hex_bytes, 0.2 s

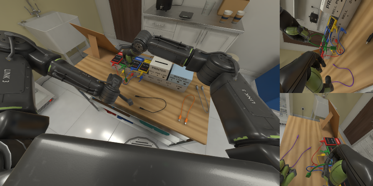R -82 400 465, -16 98 -9, -49 0 87, 0, tips 18 38 106, 19 51 108, 7 46 62, -10 44 55, -22 42 50. L -161 460 351, -49 81 32, -37 14 -92, 16, tips 18 -25 106, 17 -69 108, 6 -44 74, -10 -40 66, -22 -39 60. Base. Head 7 57. Camera 602, 0 84 54, 100 0 0

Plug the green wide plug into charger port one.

8848167F97EB801872FFF8008008008008008008008008008008008008008008008A27E27E089B6A5A2BD3E800800800800800800800800800800800800800800800800800800800800
